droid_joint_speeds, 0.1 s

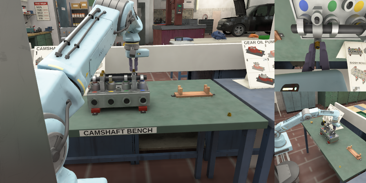R joints 23 57 19 47 -43 92 -50, 716 -188 177, 0 1 -100, -23 97 1, 12. Torso joints 503. Base. Camera -208 -170 395, 94 -4 -34, -5 -100 -2

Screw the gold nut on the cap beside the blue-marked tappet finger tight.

[-0.09, 0.05, -0.19, -0.12, 0.10, 0.06, 1.91, 0.91, 0.007, 0.000, 0.000, 0.00]
